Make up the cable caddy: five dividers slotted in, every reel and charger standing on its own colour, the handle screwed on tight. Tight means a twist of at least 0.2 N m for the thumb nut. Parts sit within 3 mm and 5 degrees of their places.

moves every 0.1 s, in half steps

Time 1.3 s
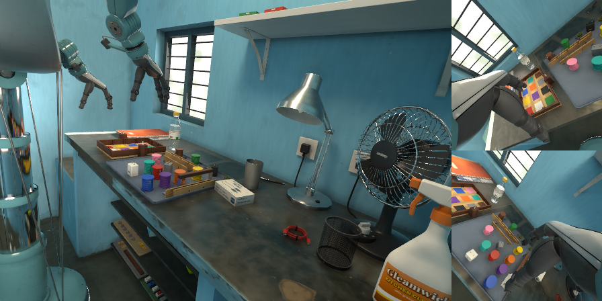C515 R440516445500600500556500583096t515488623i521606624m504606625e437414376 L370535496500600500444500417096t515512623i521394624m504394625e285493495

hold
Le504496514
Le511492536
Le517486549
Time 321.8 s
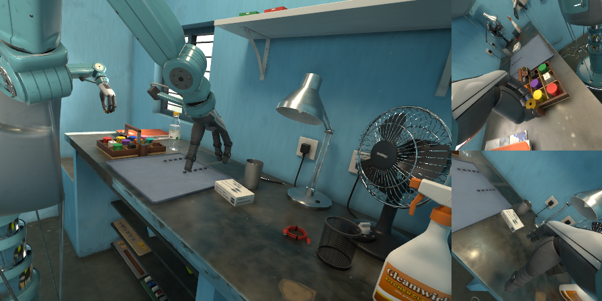C515 R496542382500600500560500580096t515488623i521606624m504606625e436448333 L349547560500600500413500549018t513472624i522438626m504441625e291509518

L512500503500486500500
L522500506500470500500
L525500507500464500500
L520500506500462500500
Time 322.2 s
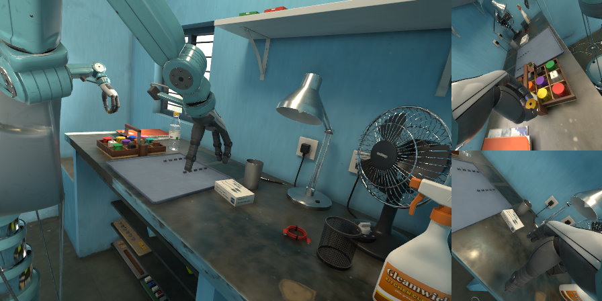C515 R496542382500600500560500580096t515488623i521606624m504606625e436448333 L353547561500600500406499533018t514472624i522438626m504441625e289510517

L518500505500462500500
L517500504499462498500
L515500504499464498500
L515502504500464500500
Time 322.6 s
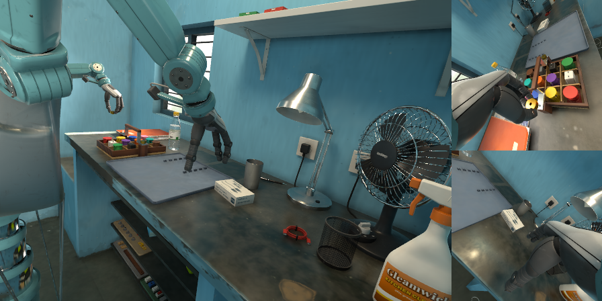C515 R496542382500600500560500580096t515488623i521606624m504606625e436448333 L356547562500600500400500506018t514472624i522438626m504441625e285510516

L515502504500462500500
L514502503500462500500
L512504503502462499500
L512504503501464497500t503488497i499509497e487494495
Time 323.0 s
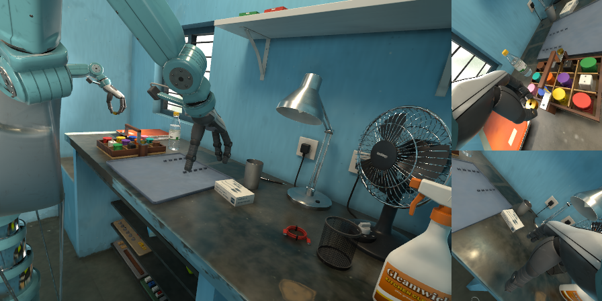C515 R496542382500600500560500580096t515488623i521606624m504606625e436448333 L359548563499600500402499478018t514472624i522438626m504441625e282510515

L512504503499464498500t503486496i499511496e492492497
L512504503500462500500t502488497i499509497e495494498
L512506503500462500500t502490497m501501499e497496499
L512506503500462500500t502489497m501502499
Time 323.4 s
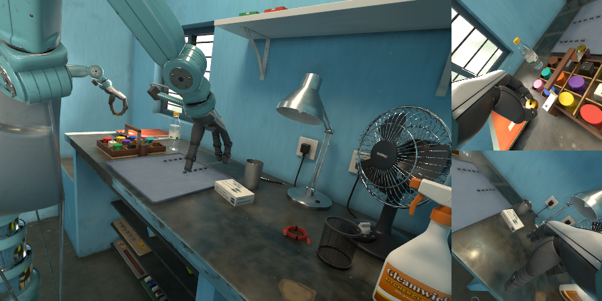C515 R496542382500600500560500580096t515488623i521606624m504606625e437448333 L362549564500600500412500453017t514472624i521438625m504441625e281509514

L511506504500462500500t502487497i499510497
L510508502500462500500t502489497i499509497
L510510502500464500500t502487497i499510497
L510510502500464500500t502489497i500509497
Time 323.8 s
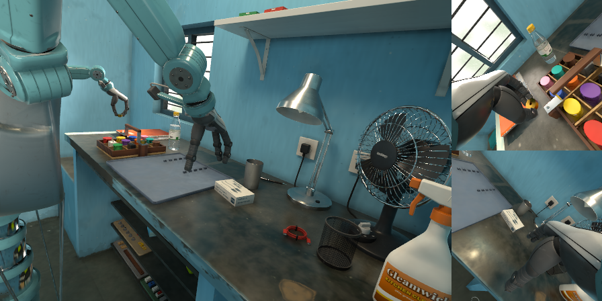C515 R496542382500600500560500580096t515488623i521606624m504606625e437448333 L364551564500600500428500430017t514472624i521437625m505441625e282509515

L509510500499462498500t501490497m500501499
L507510501500462500500t502489497m500502499
L507512501500462500500t502487497i499510497
L507514501500462500500t502489497i499509497
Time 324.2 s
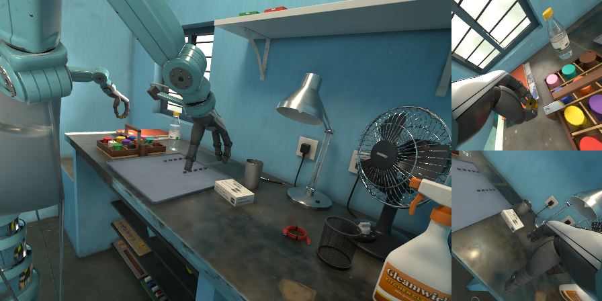C515 R496542382500600500560500580096t515488623i521606624m504606625e437448333 L366553565500600499450500413018t514472624i521438625m504441625e286510516

L507514501500462500500i499508498m500501500
L505514502500464500500t502490498
L505514502500464500500e526498509
L504516500500462500500
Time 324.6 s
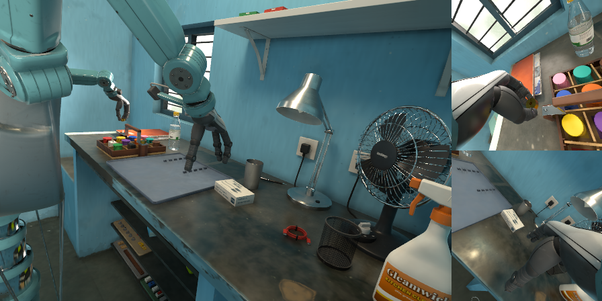C515 R496542382500600500560500580096t515488623i521606624m504606625e436448333 L367557565501600499475500403018t514472624i521437626m504440625e291511518

L503516501500462500500
L503518501500464500500
L502520499500464500500
L502522499500464500500
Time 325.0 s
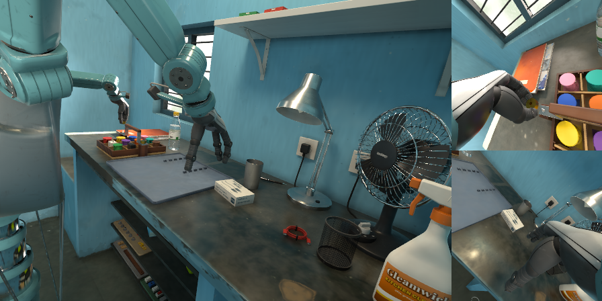C515 R496542382500600500560500580096t515488623i521606624m504606625e436449333 L368560565501600499503499400018t514472624i521437626m504440625e297512519

L502530499500470500500
L500534500500480500500
L498524501
L500508500501498502500
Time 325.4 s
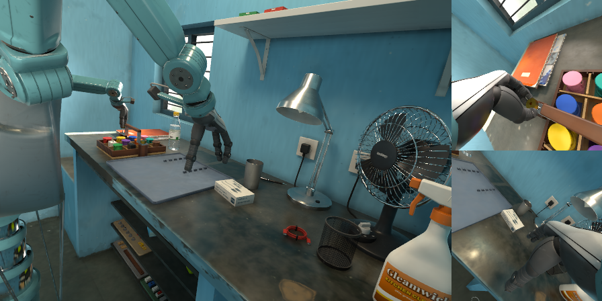C515 R496542382500600500560500580096t515488623i521606624m504606625e436449333 L368566565502600500518499402018t514472624i521437626m504440625e301515519

hold
L502500499500500500500
hold
L498504501501500502500
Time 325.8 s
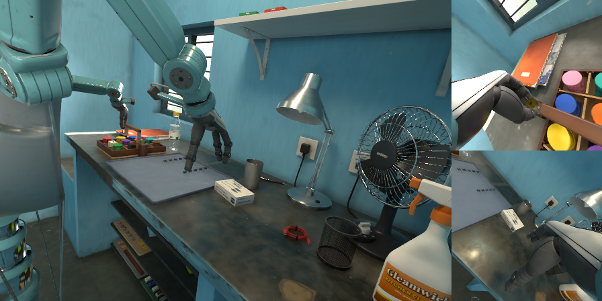C515 R496542382500600500560500580096t515488623i521606624m504606625e436449333 L368566565501600500519500402018t514472624i521437626m504440625e301515519

L498508501502500506500
L501510502503500507500
L501506502
L500502500501500502500
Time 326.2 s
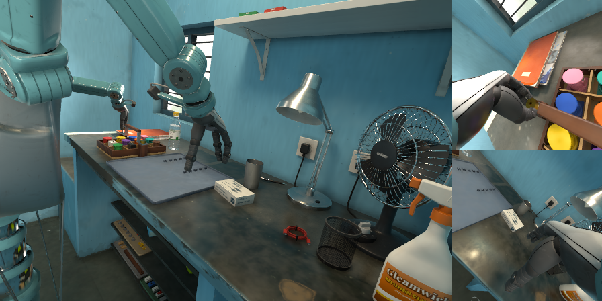C515 R496542382500600500560500580096t515488623i521606624m504606625e436449333 L368568566497600502519502402018t514472624i521437626m504440625e303516520

L499504498t500490497i500509497
L500510500
L500512500
L500510500
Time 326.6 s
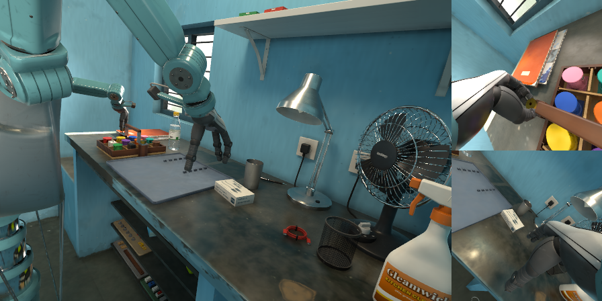C515 R496542382500600500560500580096t515488623i521606624m504606625e436449333 L367570566497600502519502402018t513472624i522438626m504440625e303516520

L502510499
L502508499
L500506500t503490498
hold
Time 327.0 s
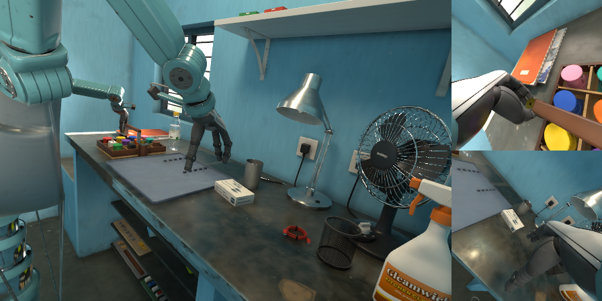C515 R496542382500600500560500580096t515488623i521606624m504606625e436449333 L367572566497600502519502402018t513471624i522438625m504440625e303517519

Li499509497m500503499
L502500499
L502500499500502500500t504488497i499510497
L502500499500520500500
L502500499500542500500e465492495
